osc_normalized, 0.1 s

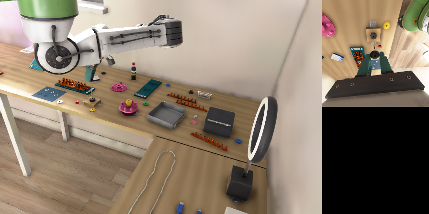R 604 267 149, -15 25 -96, -87 -50 0, 27. Base. Camera 7 -635 684, 66 51 -55, 64 -76 7

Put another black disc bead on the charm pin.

[0.000, -0.004, -0.029, 0.000, 0.000, 0.000, 0.99, 0.000, 0.000, 0.000]
